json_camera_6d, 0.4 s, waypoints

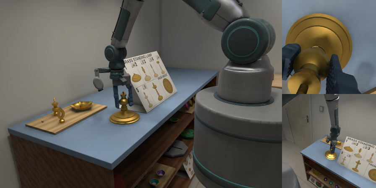R -105 53 1077, 3 96 29, -98 8 -17, 47. Base. Camera 439, -3 -95 -30
{"arm": {"position": [-0.105, 0.053, 1.077], "rotation": [0.187, 0.283, -0.941, -0.982, 0.085, -0.170], "gripper": 0.047}, "base": [0.000, 0.000, 0.000]}

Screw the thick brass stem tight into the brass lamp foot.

{"arm": {"position": [-0.104, 0.050, 1.089], "rotation": [-0.337, 0.286, -0.897, -0.941, -0.081, 0.328], "gripper": 0.044}, "base": [0.000, 0.000, 0.000]}
